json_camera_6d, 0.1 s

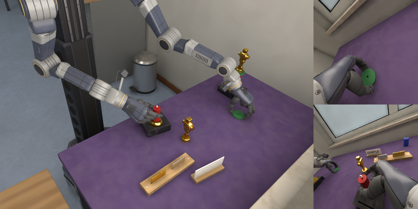R -3 28 1000, 69 14 71, 53 57 -63, 26, tips 15 18 124, 15 75 126, 6 44 72, -10 40 62, -22 40 56. L 385 41 1148, -4 76 65, -88 -34 34, 53, tips 15 -11 124, 24 -79 125, 6 -79 125, -10 -40 66, -21 -39 60. Base. Camera 774, 5 -76 -65
{"right": {"position": [-0.003, 0.028, 1.000], "rotation": [0.495, -0.807, -0.320, 0.528, 0.573, -0.627], "gripper": 0.026, "thumb": [0.015, 0.018, 0.124], "index": [0.015, 0.075, 0.126], "middle": [0.006, 0.044, 0.072], "ring": [-0.010, 0.040, 0.062], "little": [-0.022, 0.040, 0.056]}, "left": {"position": [0.385, 0.041, 1.148], "rotation": [-0.475, 0.556, -0.682, -0.879, -0.336, 0.338], "gripper": 0.053, "thumb": [0.015, -0.011, 0.124], "index": [0.024, -0.079, 0.125], "middle": [0.006, -0.079, 0.125], "ring": [-0.010, -0.040, 0.066], "little": [-0.021, -0.039, 0.060]}, "base": [0.000, 0.000, 0.000]}

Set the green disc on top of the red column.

{"right": {"position": [-0.003, 0.028, 1.000], "rotation": [0.495, -0.807, -0.320, 0.528, 0.573, -0.627], "gripper": 0.026, "thumb": [0.015, 0.018, 0.124], "index": [0.015, 0.075, 0.126], "middle": [0.006, 0.044, 0.073], "ring": [-0.010, 0.040, 0.064], "little": [-0.022, 0.040, 0.059]}, "left": {"position": [0.385, 0.042, 1.149], "rotation": [-0.475, 0.556, -0.682, -0.879, -0.337, 0.337], "gripper": 0.036, "thumb": [0.016, -0.028, 0.122], "index": [0.023, -0.072, 0.124], "middle": [0.006, -0.074, 0.124], "ring": [-0.010, -0.040, 0.063], "little": [-0.021, -0.039, 0.058]}, "base": [0.000, 0.000, 0.000]}
